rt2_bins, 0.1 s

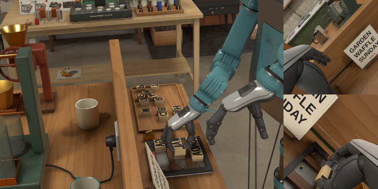R 424 -22 63, 4 -1 -100, 99 -13 4, 31, tips 16 23 125, 22 69 126, 4 70 125. L 415 341 312, 0 0 -100, -97 26 0, 96, tips 15 12 123, 21 -106 124, 4 -106 125. Base. Camera 834 1122 853, -23 -87 -44, -96 28 -5

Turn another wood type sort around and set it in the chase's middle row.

0 128 128 128 129 128 127 212 128 128 128 128 128 128 128 128 128 128 128 128 128 128 128 0 128 128 128 128 128 128 128 128 128 128 128 128
